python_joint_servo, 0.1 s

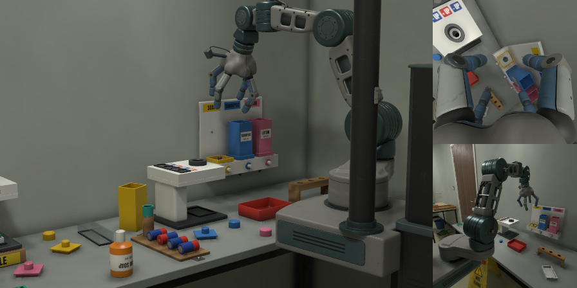R joints 67 -74 17 74 12 66 72, 619 -134 330, 39 -4 -92, 19 -97 12, 101, tips 0 -60 157, 60 0 157, 0 60 157, -60 0 157. Torso joints 567. Base. Camera -803 1274 528, 71 -68 -16, -69 -72 -1
arm.servo_j([1.175, -1.292, 0.292, 1.294, 0.216, 1.156, 1.258])
arm.gripper.move(0.101)
arm.move_thumb(0.000, -0.060, 0.157)
arm.move_index(0.060, 0.000, 0.157)
arm.move_middle(0.000, 0.060, 0.157)
arm.move_ring(-0.060, 0.000, 0.157)
torso.move(0.567)
base.move(0.000, 0.000, 0.000)

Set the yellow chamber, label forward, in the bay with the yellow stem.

arm.servo_j([1.056, -1.258, 0.274, 1.287, 0.320, 1.221, 0.879])
